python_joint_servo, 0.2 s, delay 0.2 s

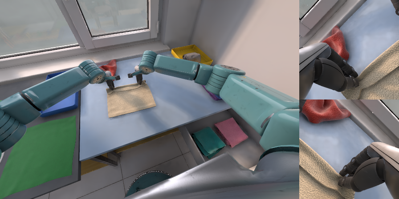R joints 79 28 -73 83 38 -67 58, 665 -130 735, -2 5 -100, 100 -1 -2, 0, tips 17 35 125, 24 51 126, 4 50 125. L joints 88 14 -86 70 45 -60 60, 675 34 736, -3 -5 -100, -99 12 2, 0, tips 14 -37 125, 21 -50 126, 4 -49 125. Torso joints 163. Base. Head -20 54. Camera 203 -25 1204, 55 -20 -81, -34 -94 0
right.servo_j([1.371, 0.481, -1.268, 1.441, 0.664, -1.177, 1.020])
right.gripper.move(0.000)
right.move_thumb(0.017, 0.035, 0.125)
right.move_index(0.024, 0.051, 0.126)
right.move_middle(0.004, 0.050, 0.125)
left.servo_j([1.536, 0.240, -1.502, 1.217, 0.791, -1.053, 1.044])
left.gripper.move(0.000)
left.move_thumb(0.014, -0.037, 0.125)
left.move_index(0.021, -0.050, 0.126)
left.move_middle(0.004, -0.049, 0.125)
torso.move(0.163)
base.move(0.000, 0.000, 0.000)
head.move(-0.351, 0.951)

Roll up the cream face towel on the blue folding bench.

right.servo_j([1.310, 0.563, -1.305, 1.650, 0.337, -1.127, 1.236])
right.move_thumb(0.017, 0.056, 0.118)
right.move_index(0.020, 0.038, 0.120)
right.move_middle(0.005, 0.045, 0.122)
left.servo_j([1.501, 0.339, -1.553, 1.459, 0.429, -1.033, 1.325])
left.move_thumb(0.017, -0.058, 0.118)
left.move_index(0.020, -0.038, 0.121)
left.move_middle(0.005, -0.044, 0.122)
